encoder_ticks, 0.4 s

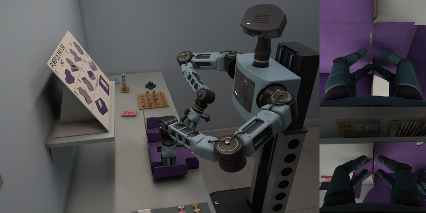R joints 82 47 -113 144 33 -85 16, 352 -124 814, 50 0 -86, 1 100 0, 22, tips 19 -19 131, 19 19 131, -19 18 131, -19 -19 131. L joints 72 33 -87 96 73 -84 -27, 470 104 791, 2 0 -100, 1 100 0, 26, tips 18 21 131, 19 -21 131, -19 -7 126, -19 7 127. Torso joints 634. Base. Camera 603 1024 1620, -10 -87 -49, -99 13 -4
2978,2579,757,3684,2421,1078,2231,22,19,-19,131,19,19,131,-19,18,131,-19,-19,131,2863,2426,1061,3140,2876,1093,1738,26,18,21,131,19,-21,131,-19,-7,126,-19,7,127,634,0,0,2048

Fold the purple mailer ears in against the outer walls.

2975,2572,759,3682,2422,1073,2236,10,19,-13,131,19,12,131,-19,9,132,-19,-11,131,2860,2422,1060,3129,2879,1094,1731,26,19,21,131,19,-22,131,-19,5,121,-19,-5,121,634,0,0,2048
